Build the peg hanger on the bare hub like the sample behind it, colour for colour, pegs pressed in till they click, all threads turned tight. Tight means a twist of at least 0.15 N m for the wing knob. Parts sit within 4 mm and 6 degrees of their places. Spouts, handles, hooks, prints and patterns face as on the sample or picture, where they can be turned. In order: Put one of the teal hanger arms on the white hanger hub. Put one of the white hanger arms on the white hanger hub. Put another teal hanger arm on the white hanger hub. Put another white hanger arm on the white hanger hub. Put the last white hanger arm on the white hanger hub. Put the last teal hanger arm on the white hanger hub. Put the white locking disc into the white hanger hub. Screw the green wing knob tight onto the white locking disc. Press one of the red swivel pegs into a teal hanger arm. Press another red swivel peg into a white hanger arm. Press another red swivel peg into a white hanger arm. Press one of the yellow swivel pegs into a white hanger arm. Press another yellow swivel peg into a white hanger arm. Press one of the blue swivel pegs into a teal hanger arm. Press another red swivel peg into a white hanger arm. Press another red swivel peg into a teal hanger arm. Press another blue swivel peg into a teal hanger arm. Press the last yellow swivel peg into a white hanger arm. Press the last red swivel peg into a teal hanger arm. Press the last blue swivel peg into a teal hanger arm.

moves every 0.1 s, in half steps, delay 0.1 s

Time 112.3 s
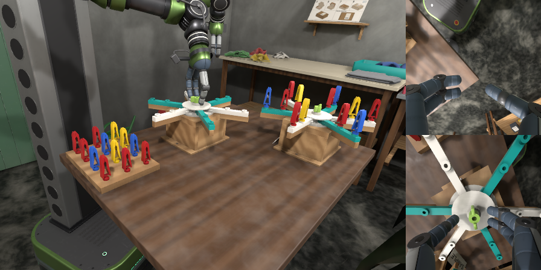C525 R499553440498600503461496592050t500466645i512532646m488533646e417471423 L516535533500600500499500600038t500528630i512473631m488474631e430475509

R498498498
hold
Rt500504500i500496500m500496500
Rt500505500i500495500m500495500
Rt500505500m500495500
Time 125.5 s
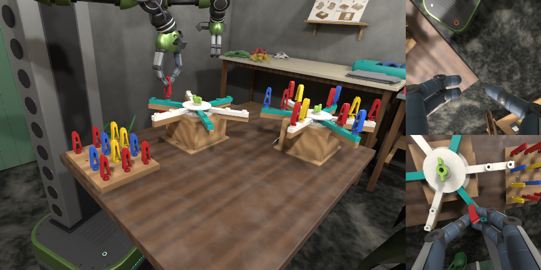C525 R475544449495599491426490434000t500490644i512513647m488503644e386476410 L516535533500600500499500600038t500528630i512473631m488474631e430476509

hold
Rt500506498i500487495m500499500
hold
hold
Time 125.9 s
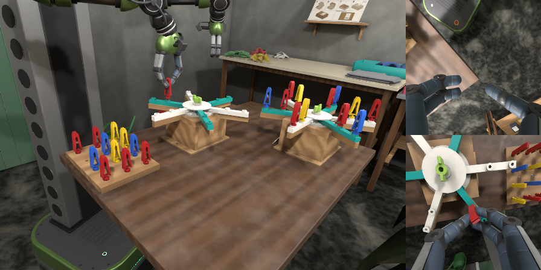C525 R476545449496599490426490433000t500490644i512512646m488502644e386476410 L516535533500600500499500600038t500528630i512473631m488474631e430475509

R498506498t500516492i500480490m500492496
R498508498t500528482i500471484m500482490
R498512500t500534476i500466479m500478486
R496516501m500480486
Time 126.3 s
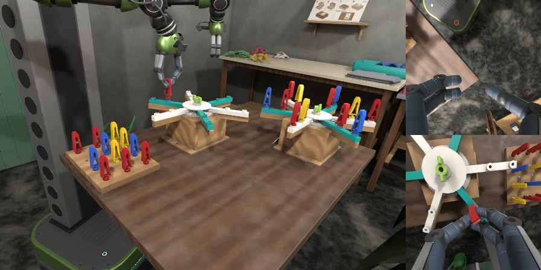C525 R476546449496599490426490433000t500492643i512513646m488497642e386476410 L516535533500600500499500600038t500528630i512473631m488474631e430475509

R496520501t500530479i500464478
R494520501m500483488
R494522499t500529481
R494522499
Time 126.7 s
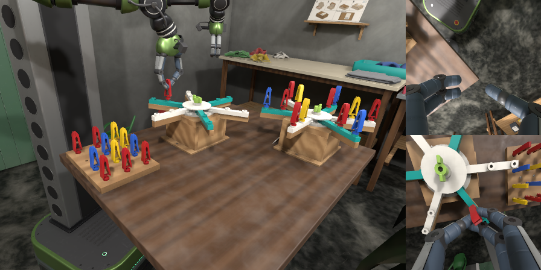C525 R476547449496599490426490433000t500494642i512513646m488495641e387476410 L515535532500600500499500600038t500528630i512473631m488474631e430475509

R493522497t500531477i500467482
hold
hold
hold
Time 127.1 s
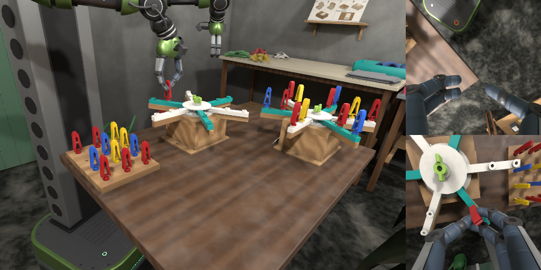C525 R476548449496599490426490433000t500495641i512514646m488495641e387476410 L515535533500600500499500600038t500528630i512473631m488474631e430475509

Rt500529479i500465481
hold
Rt500523486i500473487m500487492
R491506498t500508496i500490497m500496498
R491502498t500499500i500501500m500501500
Rt500498500i500502500m500502500
Rt500498500i500503500m500503500
Rt500498500i500503500m500504500
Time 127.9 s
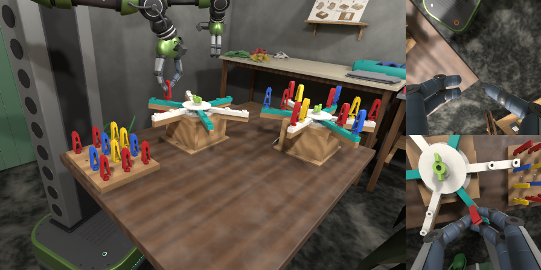C525 R476549449496599490426490433000t500492642i512516647m488497641e386476410 L516535533500600500499500600038t500528630i512473631m488474631e430476509

R496496501t500492502i500507500m500517504
R498478500t500490503m500519505
R498458498500498500500t500490503i500502500m500517504
R492438483500492500500i500499500m500510502
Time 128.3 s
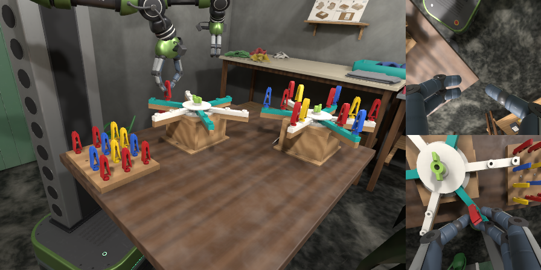C525 R475548449495599490426490433014t500485643i512522647m488510644e386476410 L516535533500600500499500600038t500528630i512473631m488474631e430476509

R484430465502484500500t500496501
R473450432502474500500m500503501
R463478406504462499500m500502501
R455504389504454499500
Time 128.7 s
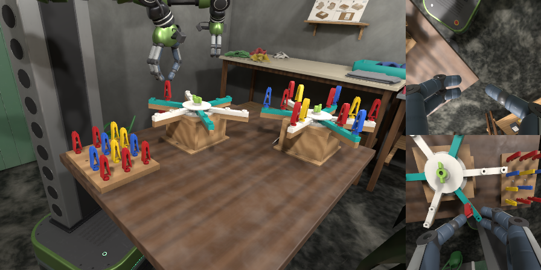C525 R474539444496599491431491429025t500479645i512521647m488519646e382476409 L516535533500600500499500600038t500528630i512473631m488474631e430476509

R453520381506450499500
R452528377506450499500
R452532377506450499500
R452532377504448499500
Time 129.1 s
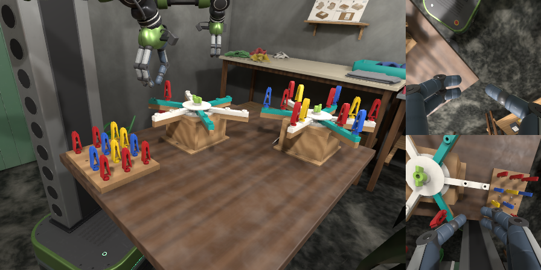C525 R467541426498600493450493414026t500479645i512521647m488521647e373475410 L515535532500600500499500600038t500528630i512473631m488474631e430476509

R452532377504448499500
R452532377504448499500
R454532377504448501500
R452532375504448501500
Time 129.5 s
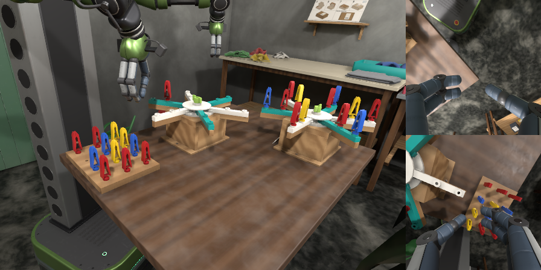C525 R460546407501600495475496403026t500479645i512521647m488521647e373475416 L516535533500600500499500600038t500528630i512473631m488474631e430476509

R452532375503448503500
R452536373503448503500
R454542377503450503500
R458562393503456503500
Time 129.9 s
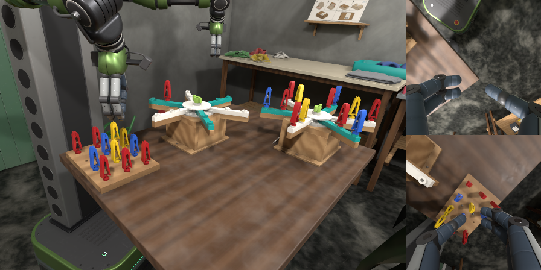C525 R453551388501600499503498400026t500479645i512521647m488521647e382476417 L516535532500600500499500600038t500528630i512473631m488474631e430476509

R466580413501464504500
R477590444
R487588470
R494576489498494502500
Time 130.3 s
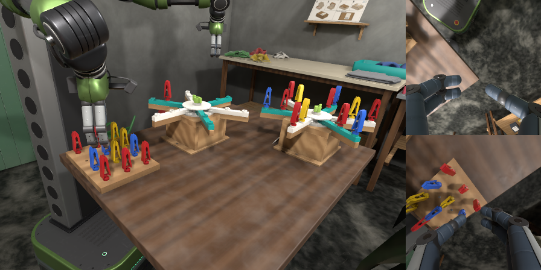C525 R448562373500600501523501403026t500479645i512521647m488521647e391476410 L516535532500600500499500600038t500528630i512473631m488474631e430476509

R495560497
R498538500
hold
R498508500
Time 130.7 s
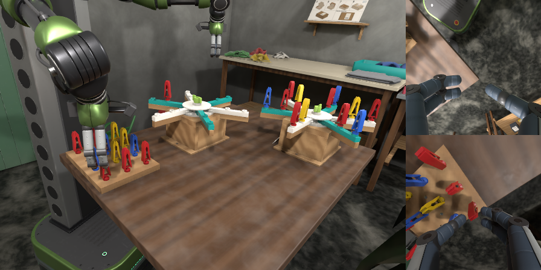C525 R447572372499600500525501403026t500479645i512521647m488521647e396476406 L516535532500600500499500600038t500528630i512473631m488474631e430475509

hold
hold
hold
Rt500503500i500496500m500496500
R500502500t500504500i500495500m500495500
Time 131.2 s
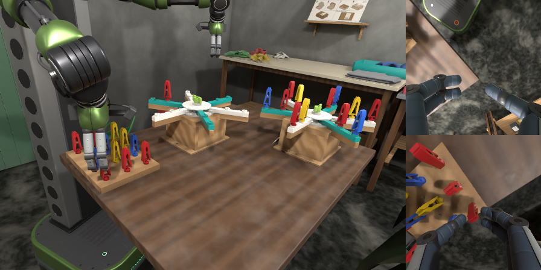C525 R447574372499600500525500403025t500479645i512521647m488520647e396476406 L516535532500600500499500600038t500528630i512473631m488474631e430475509

Ri500495500m500495500
Rt500504500i500495500m500495500
Rt500504500i500495500m500495500
Rt500504500i500495500m500495500
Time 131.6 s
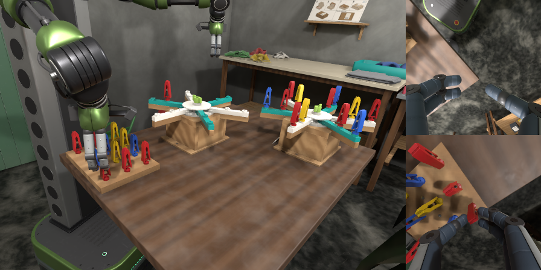C525 R447574372499600500525500403015t500483645i512515647m488515647e396476406 L516535532500600500499500600038t500528630i512473631m488474631e430475509

Rt500504500i500495500m500495500
R498496500t500504500i500495500m500495500
R498482500t500499500i500499500m500495500
R498462502i500500499m500495500
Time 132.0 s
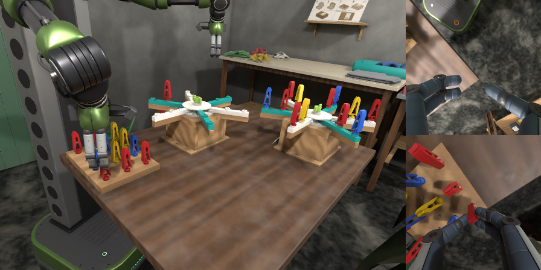C525 R447574372499600500526500403007t500487646i512512648m488509647e396476406 L516535532500600500499500600038t500528630i512473631m488474631e430475509

R510430508500504498500t500504499i500495498m500498499
R524406517500510498500t500509497i500492498m500496498
R549394534498518498500t500512495i500490496m500495496
R570398550498528498500t500510496i500489496
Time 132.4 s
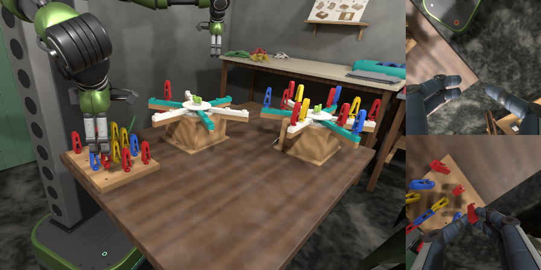C525 R449563373500600500523500403003t500488645i512512647m488504645e393476409 L516535532500600500499500600038t500528630i512473631m488474631e430475509

R592412566498536498500i500487495m500497498
R607430575500540498500t500507498
R616446581500544498500
R623460583499546496500m500499500
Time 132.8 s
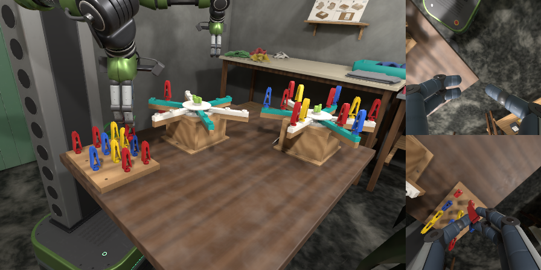C525 R463550383500600498505498400000t500490644i512512648m488501643e392476410 L516535532500600500499500600038t500528630i512473631m488474631e430476509

R626468587497548497500
R626472587497548497500
R626472589497548497500
R626474587497548497500
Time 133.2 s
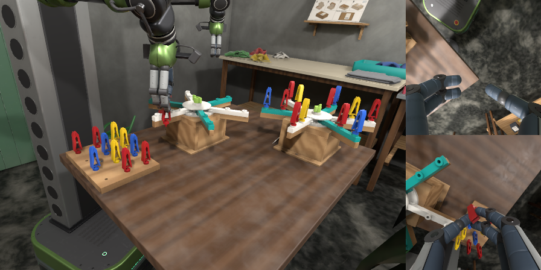C525 R483545395500600495480495402000t500490645i512512648m488501643e397476409 L516535532500600500499500600038t500528630i512473631m488474631e430475509

R626474587497548497500
R628474586497548497500
R628474586497548497500
R628472586498546498500
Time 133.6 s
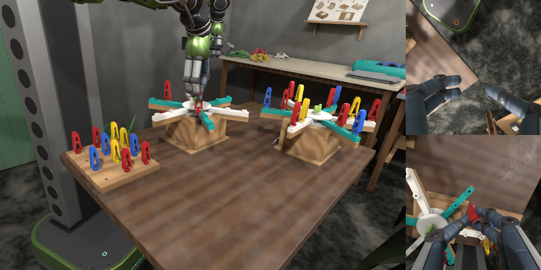C525 R502541409499600493456494411000t500490645i512512648m488501643e408474408 L516535532500600500499500600038t500528630i512473631m488474631e430475509

R626472587498546498500
R625476585498546498500
R621490582498546498500
R609508574498542498500
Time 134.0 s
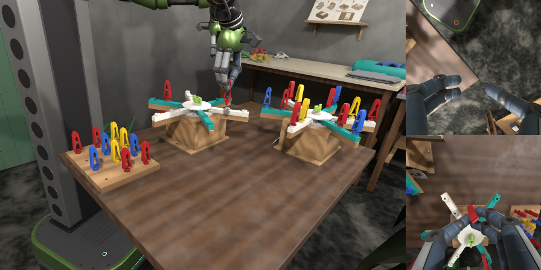C525 R522538422497600492435492424000t500490645i512512648m488501643e424470411 L516535533500600500499500600038t500528630i512473631m488474631e430475509

R578526556498530498500
R547536535500518498500t500507497i500486494
R520530514
hold
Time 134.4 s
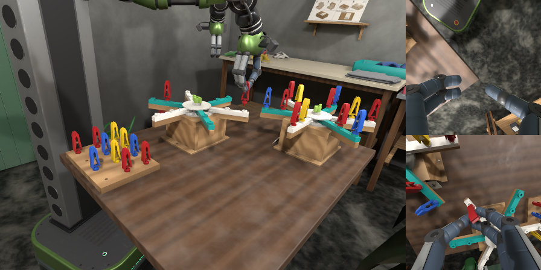C525 R535542430495600492424491436000t500490645i512512647m488501643e440462416 L516535533500600500499500600038t500528630i512473631m488474631e430475509

hold
R498500498500500498500
hold
hold
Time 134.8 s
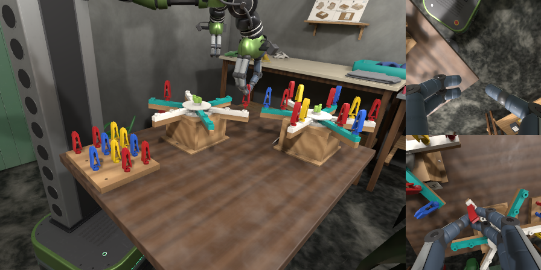C525 R535543431496600492423492437000t500490645i512512647m488501643e441461416 L516535533500600500499500600038t500528630i512473631m488474631e429475509

R497502503494500499500
R495506507489498498500
R495510507
R495512505
R496514501
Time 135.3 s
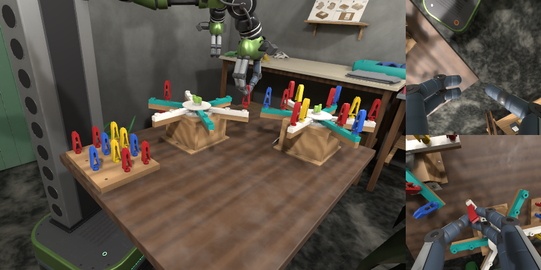C525 R535544431497599488423490436000t500490645i512512647m488501643e441461417 L516535533500600500499500600038t500528630i512473631m488474631e430475509

R498512500
hold
R496506499
hold
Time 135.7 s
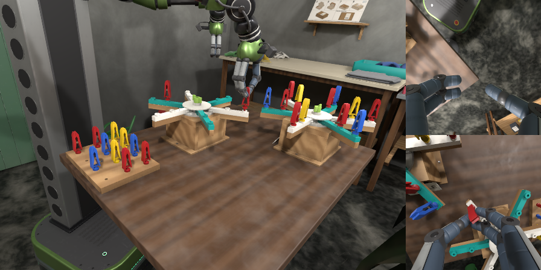C525 R535546432497599487424489436000t500490644i512512647m488501643e442460418 L516535533500600500499500600038t500528630i512473631m488474631e430475509

Rt500506498
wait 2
R496506499t500516493i500478489m500492496
R496508499t500528483i500469482m500482490
R496512501t500534476i500464476m500478485
R496516501t500532477i500463476m500481487
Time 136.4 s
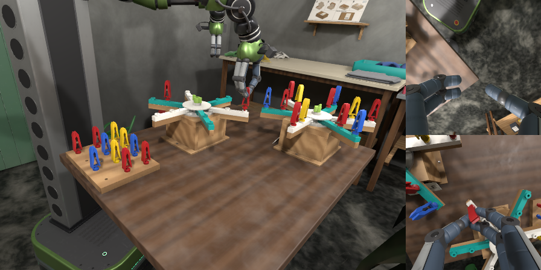C525 R535546432497599487424489436000t500491644i512512647m488497642e442460418 L516535533500600500499500600038t500528630i512473631m488474631e430475509

R494520501t500531479i500462475
R492522500t500530480i500461475
R492522500
R490524500
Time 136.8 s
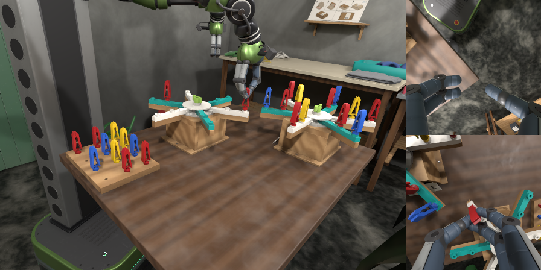C525 R536547432498599486424489436000t500493642i512512647m488495640e443459418 L515535533500600500499500600038t500528630i512473631m488474631e430475509

hold
Rt500532476i500465480
R489520498
R489520498
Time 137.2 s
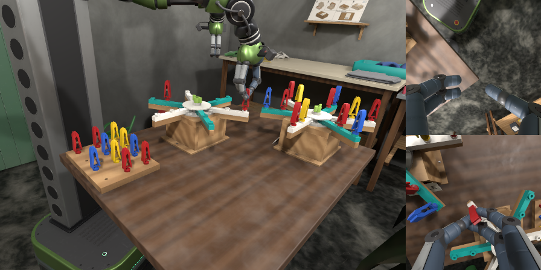C525 R536548432498599486424490436000t500494642i512513647m488495640e444459418 L515535533500600500499500600038t500528630i512473631m488474631e430475509

Rt500530479i500463480
hold
hold
R490518500
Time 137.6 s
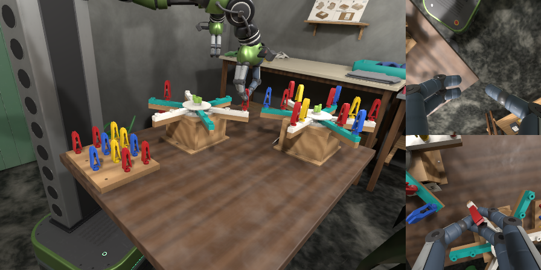C525 R536548432498599486424489436000t500496640i512515647m488494640e444459418 L515535532500600500499500600038t500528630i512473631m488474631e430475509

R490518502
R490520502
R491522504
hold
hold
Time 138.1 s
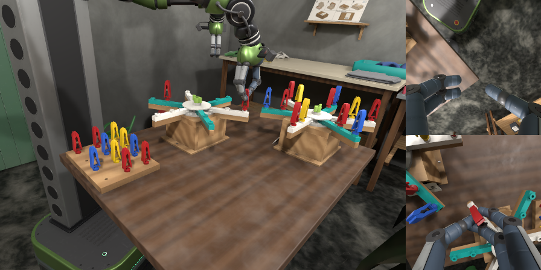C525 R536548432498599486424489436000t500497640i512516647m488494639e445458418 L515535533500600500499500600038t500528630i512473631m488474631e430475509

hold
hold
R490508500t500521487i500469486m500489493
R490504500t500508496i500489497m500496498
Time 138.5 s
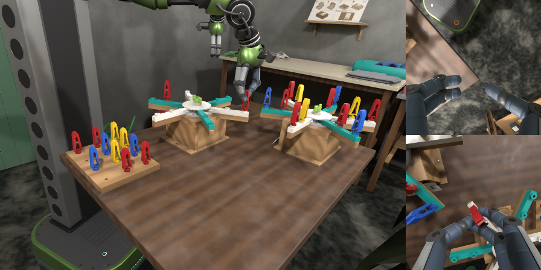C525 R536549432498599486424489436000t500497640i512516648m488493639e445458419 L516535532500600500499500600038t500528630i512473631m488474631e430476509

R490504500t500499500i500501500m500501500
R490504500t500498500i500502500m500502500
Rt500498500i500503500m500503500
R494498499t500497499i500503499m500504500
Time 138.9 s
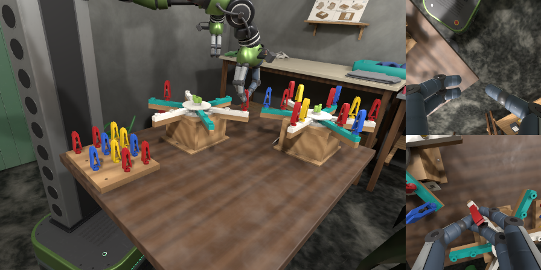C525 R535549432497599486424489436000t500495641i512518648m488495640e444459418 L516535533500600500499500600038t500528630i512473631m488474631e430476509

R496478499t500489503i500506499m500519505
R493456497t500487504i500505499m500522507
R481436488500494500500t500486505i500501499m500523507
R459430474502484500500i500498499m500513503
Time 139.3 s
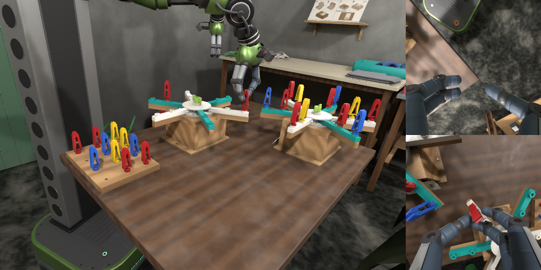C525 R535547432497599487424489436012t500486643i512523647m488508643e442460418 L516535533500600500499500600038t500528630i512473631m488474631e429476509

R428450454504472499500t500495501
R400480438504460499500
R381508426506452501500t500499500i500499500
R374524421506448501500
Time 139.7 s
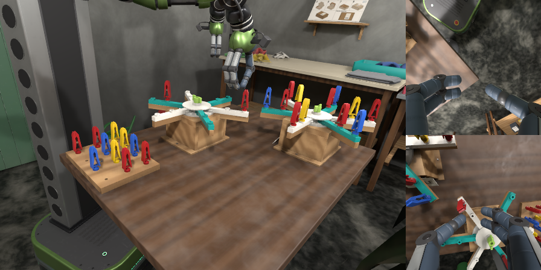C525 R527539427499599488431491428026t500478645i512522646m488520646e430467414 L516535533500600500499500600038t500528630i512473631m488474631e430475509

R374532419506448501500
R374536419506448501500
R374536421506448501500
R374536421507448503500
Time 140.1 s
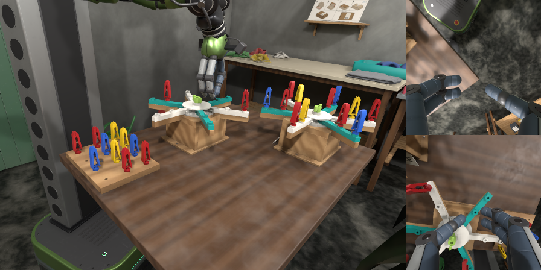C525 R508543414502600491454493412026t500478645i512521646m488520646e413473410 L516535532500600500499500600038t500528630i512473631m488474631e430475509

R374534421505448503500
R374534419505448503500
R372536420505448503500
R372536422505448505500
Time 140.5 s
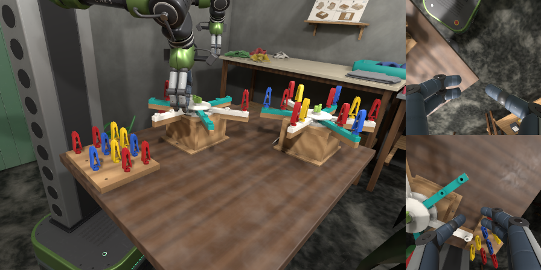C525 R489549402503600495480496402026t500478645i512521646m488520646e401475408 L516535532500600500499500600038t500528630i512473631m488474631e430475509

R374536421505448505500
R376538423505450505500
R388550430503454505500
R405564441503462505500
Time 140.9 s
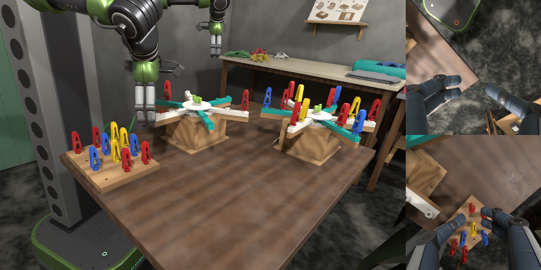C525 R469555390502600499508499400026t500478645i512521646m488520646e394476409 L516535532500600500499500600038t500528630i512473631m488474631e430475509

R436576459501474504500
R464580477
R486574491
R493562497
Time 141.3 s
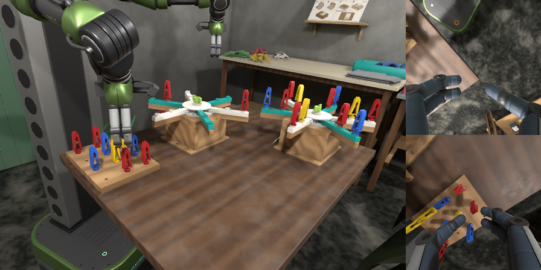C525 R457565382501600501524501403026t500478645i512521646m488520646e395476408 L516535532500600500499500600038t500528630i512473631m488474631e430476509

R496540501
hold
R498508500
hold
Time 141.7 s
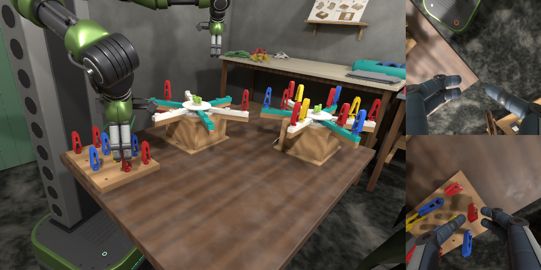C525 R457573382500600500525500403026t500478645i512521646m488520646e398476406 L516535532500600500499500600038t500528630i512473631m488474631e430475509

hold
hold
R498500500t500503500i500496500m500497500
R498502500t500504500
Ri500495500m500497500
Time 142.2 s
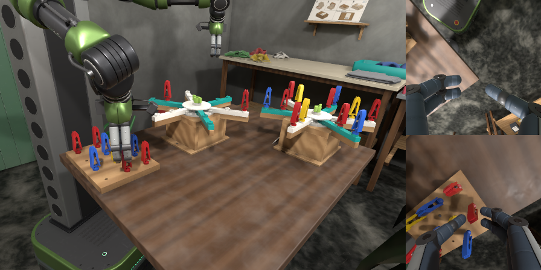C525 R457574382500600500525500403024t500479645i512519646m488519646e398476406 L516535532500600500499500600038t500528630i512473631m488474631e430475509

Rt500504500i500495500m500496500
Rt500504500i500495500
Ri500495500m500496500
Rt500504500i500495500m500496500
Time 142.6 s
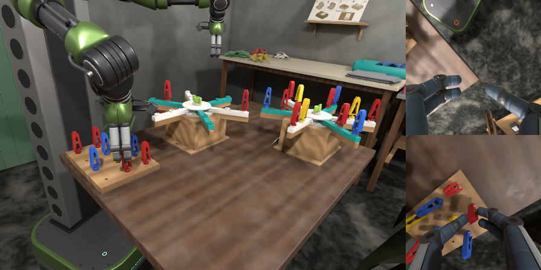C525 R457574382500600500525500403014t500484645i512514646m488515646e398476406 L516535532500600500499500600038t500528630i512473631m488474631e430475509

R498496500t500504500i500495500
R498484500i500495500m500496501
R498468502t500498501i500500499
R503442512t500498500i500500499m500496500
